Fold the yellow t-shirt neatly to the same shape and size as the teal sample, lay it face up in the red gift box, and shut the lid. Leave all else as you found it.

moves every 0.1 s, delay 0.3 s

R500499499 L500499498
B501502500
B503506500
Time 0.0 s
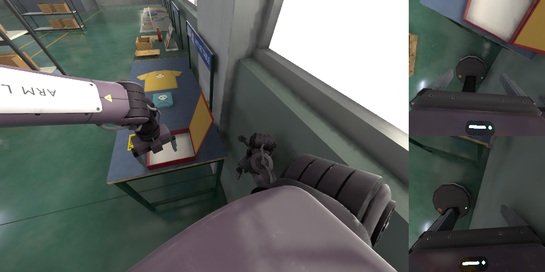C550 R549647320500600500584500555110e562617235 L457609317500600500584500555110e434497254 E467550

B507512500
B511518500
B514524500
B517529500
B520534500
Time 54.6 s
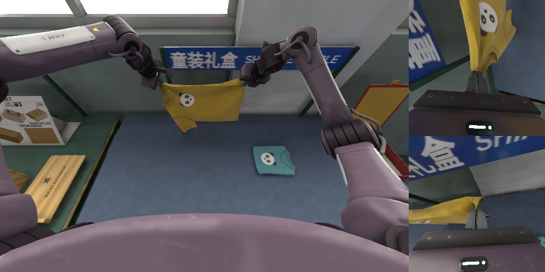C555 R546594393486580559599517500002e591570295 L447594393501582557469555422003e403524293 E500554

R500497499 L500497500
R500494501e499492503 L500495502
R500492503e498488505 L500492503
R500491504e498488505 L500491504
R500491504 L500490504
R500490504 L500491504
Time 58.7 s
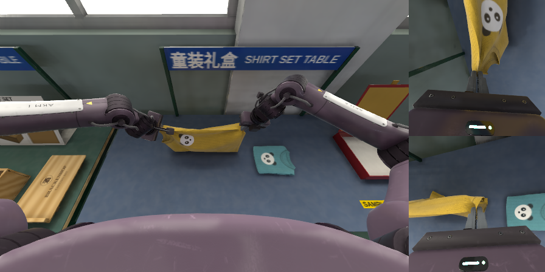C555 R546629348483594530598518500002e613562279 L447627350500579561469558425003e383538280 E500554

R500519477496500500500 L500519477e493517492
R500520477496499500500 L500519477502501500500e492518488
R500521476496499500500 L500520477e491519487
R500520476497499500500 L500520477501500500500e493519488
R500519477497500500500 L500519477e495517488
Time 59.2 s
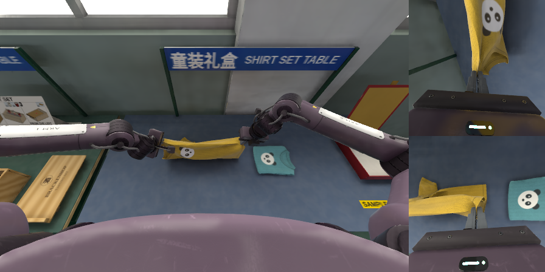C555 R546641336483596522599517499002e615565275 L447639338500578562469559426003e379548274 E500554

R500520477496500501500 L500520477501500499500e494516486
R500520476496499501500 L500520477502500499500e496515488
R500520476497499500500 L500520477e498517490
R501520477497499500500 L500519477e500519492
R500521477496499500500 L500519477502500500500e502520495
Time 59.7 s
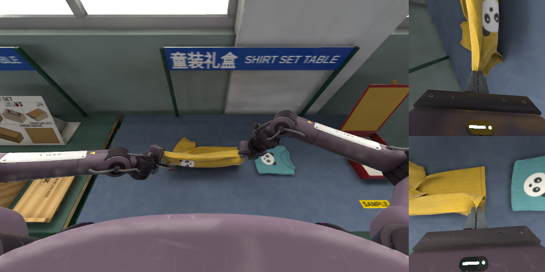C555 R546651325483597516598517499002e617568272 L447649327501577563469560427003e376556268 E500554

R500520476496499500500 L501519478e504521498
R500520477496500500500 L500520477502500500500e505522498
R500520477496500500500 L500519478e506524496
R500519477497499500500 L500519478502500500500e507524496
R500518479497499500500 L500518480e507522496
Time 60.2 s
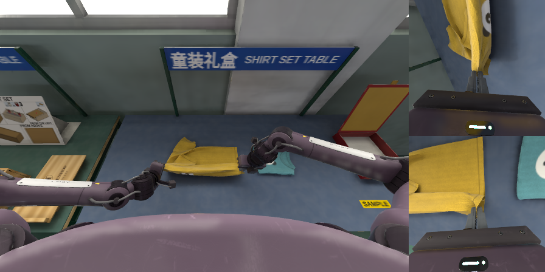C555 R546663311483598508599517500002e617572268 L447661314500576565469562428003e377568264 E500554

R500515482 L500515483e506519494
R500512485498500501500 L500511486501500500500e504515492
R501509489 L500508489e503511493
R501506493499500500500 L500505493501500500500e503508495
R500502496 L500502496e501504497
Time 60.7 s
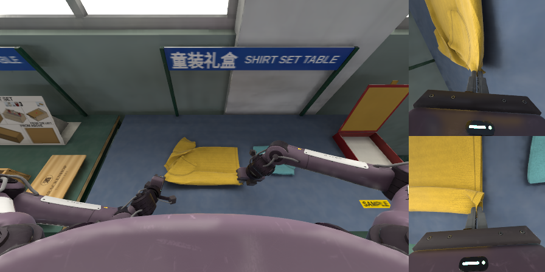C555 R545673301483599502599517500002e617574267 L447670304501575566469563429003e380578262 E500554

hold
hold
hold
hold
hold
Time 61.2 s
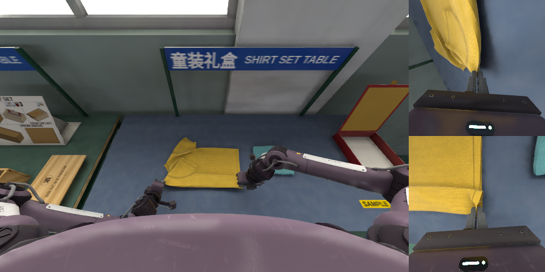C555 R545676298483598501598517499002e617575266 L447673301500574567469564430003e380581259 E500554

hold
R500500500 L500500499
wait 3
R500500497 L501501497
R500501496500500501500 L501502496
R501503494500500502500 L500504494
R501504493500500503500 L499505493e501505495
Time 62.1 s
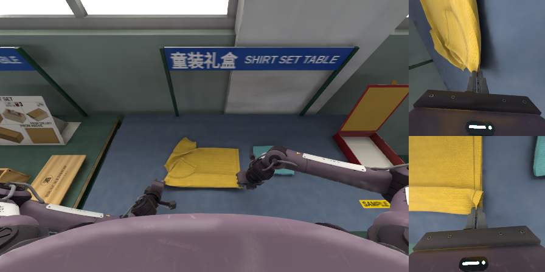C555 R545676298483598501598517499002e617575266 L447673301500574567469564430003e380581259 E500554

R500504493 L500505492e501506493
R500504493500500502500 L500506492e501506494
R500504493500500503500 L500506492
R500504493 L500505492
R500504494500500502500 L500504494
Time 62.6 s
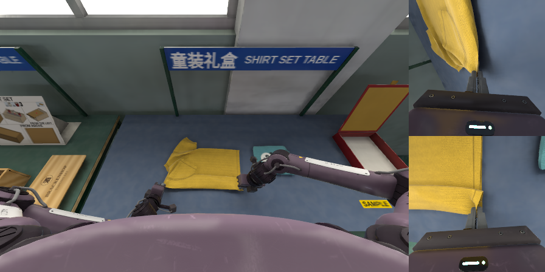C555 R546678295479598500598521499002e619575263 L447676298500574567469564430003e381585257 E500554

R500503495 L500503495
hold
L500500498
L500500499
hold
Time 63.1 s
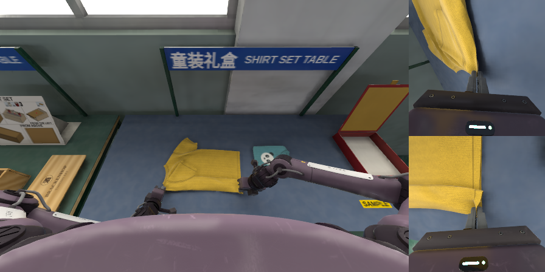C555 R545680293476597500597524499002e619575261 L447678295501574567469564430003e382586257 E500554

hold
hold
R500499499500500500512 L500499499500500500515
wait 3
R500500499
L500500499
hold
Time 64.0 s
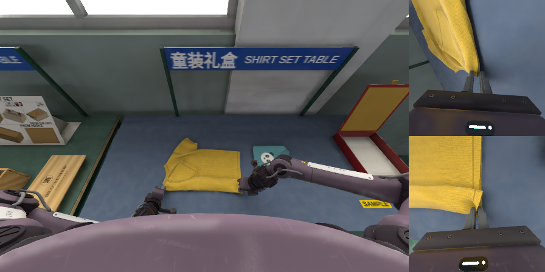C555 R545680293476597500597524499014e620575261 L447678295500574567469564429018e382586257 E500554

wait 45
R501499499 L500499498
R503499499 L499499497
R505500499 L498499495
R507500498 L497499494
R510499498 L496499493
R511499499500500500497 L496498492
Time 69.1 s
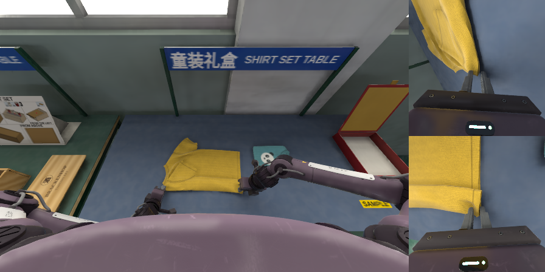C555 R546680293476597500597524499014e620575261 L446678294500574567469564430018e382586256 E500554

R510499499500500500493 L496497493
R510499499 L495496494
R509499500 L493496495499500500500
R508499501500500499509 L492495496497500500500
R507495501500500498500 L493493496496500500500
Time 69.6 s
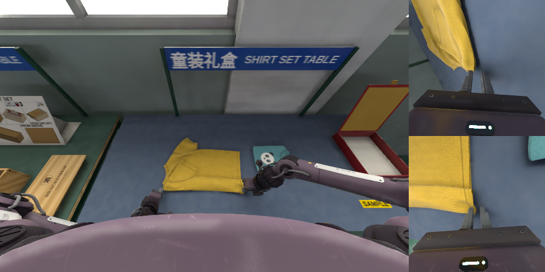C555 R552680293476597500597524499005e622572258 L444677291501574567469564430018e381585254 E500554

R507489501500500497500 L493490496496500500500
R506484501501500497500 L493488496496500500500
R505482501500500497500 L493488497496500500500
R504484500500500497500 L495490498
R503488500 L497492498498500500500
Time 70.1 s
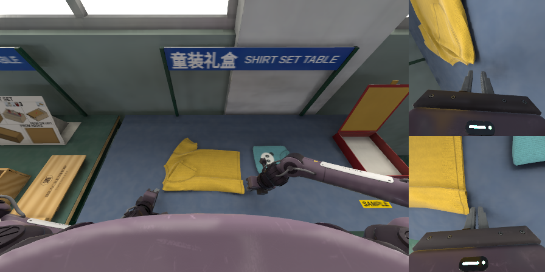C555 R556675294480598501598520499013e624569256 L440673289500579562469559425018e375577251 E500554

R501493499500500499500 L498495498
R500497499
hold
hold
hold
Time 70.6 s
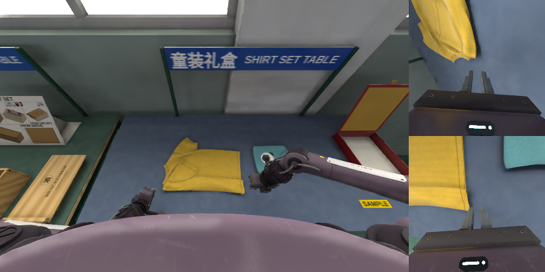C555 R557670294483598501598517499014e624567256 L438670289500581559469556423018e373572249 E500554

hold
L500500500
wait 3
R500498501500498500518 L501498502499500499520
R499497504501496499500 L502496506498499499500
R499495508501493499500 L503493512496498499500
